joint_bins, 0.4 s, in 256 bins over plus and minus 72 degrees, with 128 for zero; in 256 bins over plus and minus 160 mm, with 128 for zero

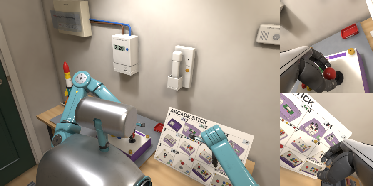R joints 152 80 -98 132 86 -97 64, 443 -344 203, 0 0 -100, 96 -26 1, 25, tips 15 27 124, 24 67 126, 6 67 125. L joints 151 23 -111 131 94 -89 133, 438 119 124, 0 0 -100, -83 -55 0, 34, tips 15 -22 124, 24 -71 126, 6 -71 125. Torso joints 152. Base. Camera -229 -458 842, 70 54 -46, 61 -79 -1

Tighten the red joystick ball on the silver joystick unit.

128 128 128 128 128 128 128 65 128 128 128 128 128 128 128 128 128 127 120 126 118 141 121 148 76 128 130 128 128 128 128 128 130 128 128 128 128 128
